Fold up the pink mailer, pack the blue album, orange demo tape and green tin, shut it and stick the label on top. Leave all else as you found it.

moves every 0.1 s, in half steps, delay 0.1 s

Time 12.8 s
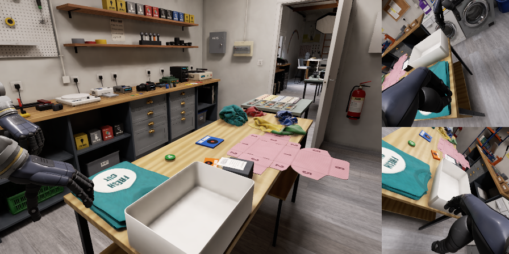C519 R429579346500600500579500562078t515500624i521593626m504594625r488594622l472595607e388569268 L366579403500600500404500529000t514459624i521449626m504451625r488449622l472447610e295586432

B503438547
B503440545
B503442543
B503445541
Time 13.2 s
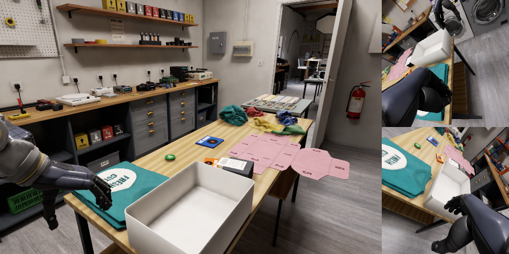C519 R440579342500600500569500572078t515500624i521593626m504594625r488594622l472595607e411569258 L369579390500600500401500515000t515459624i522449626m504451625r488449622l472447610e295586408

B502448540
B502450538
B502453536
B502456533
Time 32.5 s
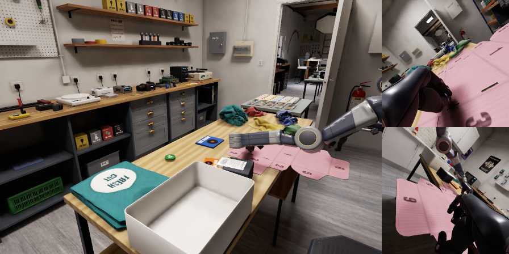C519 R681624507460591486414458470027t516517606i516577608m506544574r490540566l478539559e761590459 L580628520527586542453550428000t515459624i521449626m504450625r488449622l472447610e610580438

hold
R502498500
hold
hold
R500500502
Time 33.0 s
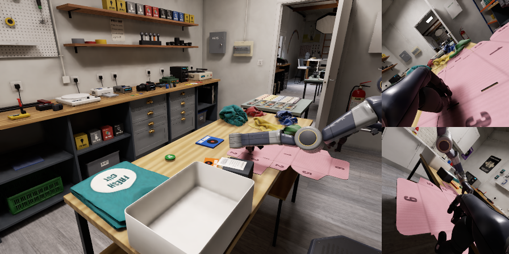C519 R681624507460591486414458470027t516517606i516577608m506544574r490540566l478539559e761590460 L580628520527586542453550428000t515459624i521449626m504450625r488449622l472447610e610580438

L504498498
hold
hold
L502498500
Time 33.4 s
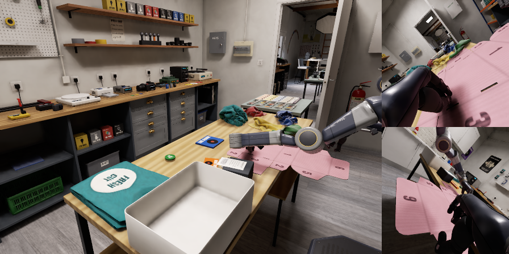C519 R681624507460591486414458470027t516517606i516577608m506544574r490540566l478539559e761591460 L581628520527586542453550428000t515459624i521449626m504450625r488449622l472447610e610580438

L502502500
L502506500
L502510500
L502514500t501490496i499507497m500503498
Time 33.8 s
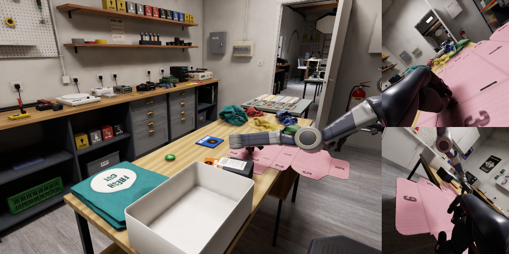C519 R681624507460591486414458470027t516517606i516577608m506544574r490540566l478539559e761591460 L580629520527586542453550428000t515458623i521449626m504450625r488449622l472447610e610580438

L504518500t503476488i498515493m501507496
L506520502t505465478i498523488m501511494
L504518504t506468479
L504520502t505473483i500525488m500509495r500504500l500504500
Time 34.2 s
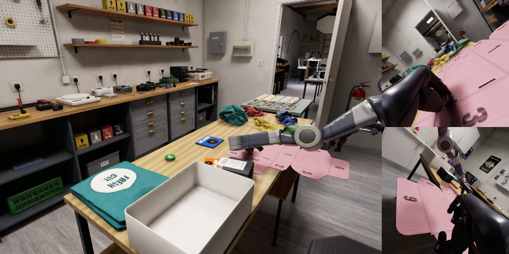C519 R681624507460591486414458470027t516517606i516577608m506544574r490540566l478539559e761591460 L580630520527586543453551428000t514452621i519447626m505451624r488449622l472447610e610579440

L506522500t504477487i499522490m500507497
R500500502 Lt503482491i499519492m500506498
Lt503488495i498515494m502504500
Lt502493497i499513495m501503500
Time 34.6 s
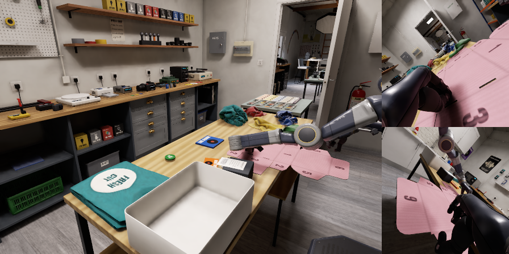C519 R681624507460591486414458470027t516517606i516577608m506544574r490540566l478539559e761591460 L580630520527586544453551428000t514452621i520447626m504452623r488453622l472451610e610578441

Lt502497500i501512496m501501501
R500514500 L506524498t501501501i499510497m500501501
R498540502 L506526496
R496554504 L506528498
R494554506 L506528498
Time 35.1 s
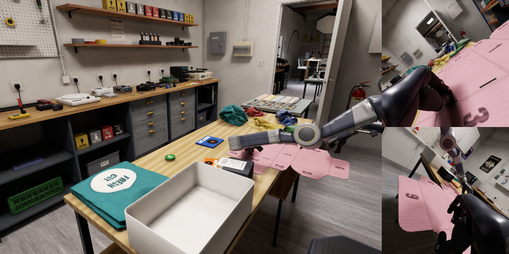C519 R681628507460591486414458470027t516517606i516577608m506544574r490540566l478539559e761591460 L580630520527586544453552429000t515452621i522447626m504451624r488453622l472451610e610577441

R487538511
R479518516
R475504520 L506530498
R473498520
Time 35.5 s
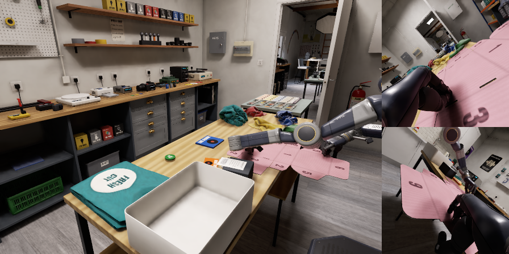C519 R679637509460591486415458470027t516517606i516577608m506544574r490540566l478539559e760594463 L580630520527586544453552429000t515452621i522447626m504451624r488453622l472451610e610577442

R479492516
R490482507
R496474502
R498472502
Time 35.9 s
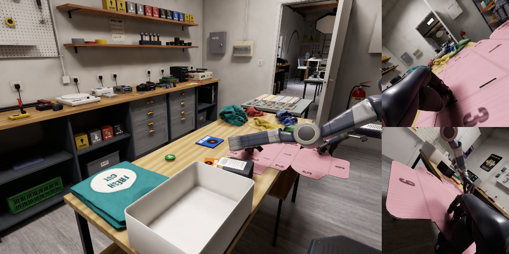C519 R675635512460591486414458470028t517517606i516577608m506544574r490540566l478539559e758597467 L580630520527586544453552429000t515452621i522447626m504451624r488453622l472451610e610577442

R494468502500502498500
R490462505502504496500
R490460507502506494500
R489460509502506494500t499500500
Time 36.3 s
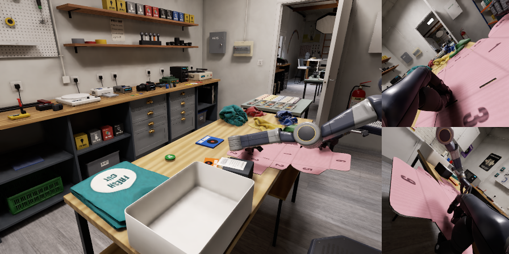C519 R675628512461591488413459471028t517517606i516577608m506544574r490540566l478539559e758597467 L580630520527586544453552429000t515452621i522447626m504451624r488453622l472451610e610577442

R485456511501510492500
R481452515501518490500
R479450520501524492500
R477448520501526492500
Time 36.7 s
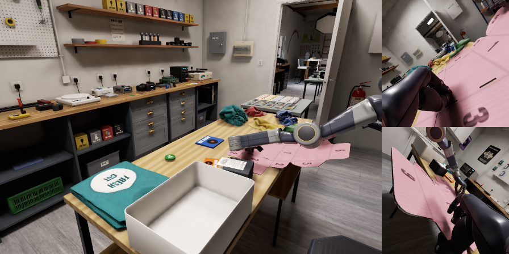C519 R672618515466594492409465479028t516517607i516577608m506544574r490540566l478539559e757599469 L580630520527586544453552429000t515452621i522447626m504451624r488453622l472451610e610577442

R477454520501526492500
R477462520501524492500
R480466522499524492500t499501500
R480468522500526494500
